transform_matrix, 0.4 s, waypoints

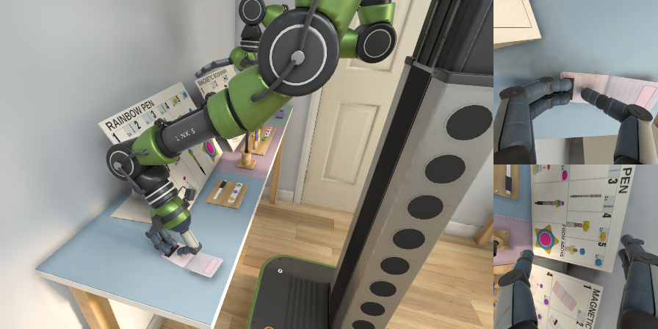R 428 -126 269, 60 29 -74, 70 24 67, 126, tips 0 -75 146, 12 74 147, -12 74 147. L 385 274 1, 0 0 -100, -98 20 0, 13, tips 0 16 129, 12 -14 130, -12 -15 130. Base. Camera 148 610 463, 20 -84 -50, -96 -26 4
right matrix: -0.372 0.704 0.605 0.428 0.927 0.242 0.288 -0.126 0.056 0.668 -0.742 0.269; gripper: 0.126; thumb: 0.000 -0.075 0.146; index: 0.012 0.074 0.147; middle: -0.012 0.074 0.147
left matrix: -0.201 -0.980 0.000 0.385 -0.980 0.201 0.003 0.274 -0.003 0.000 -1.000 0.001; gripper: 0.013; thumb: 0.000 0.016 0.129; index: 0.012 -0.014 0.130; middle: -0.012 -0.015 0.130
base: 0.000 0.000 0.000

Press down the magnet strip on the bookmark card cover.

right matrix: -0.372 0.703 0.606 0.428 0.927 0.242 0.287 -0.126 0.055 0.669 -0.742 0.270
left matrix: -0.252 -0.967 0.038 0.384 -0.968 0.252 -0.006 0.271 -0.004 -0.038 -0.999 0.005; gripper: 0.018; thumb: 0.000 0.019 0.130; index: 0.012 -0.018 0.132; middle: -0.012 -0.018 0.132
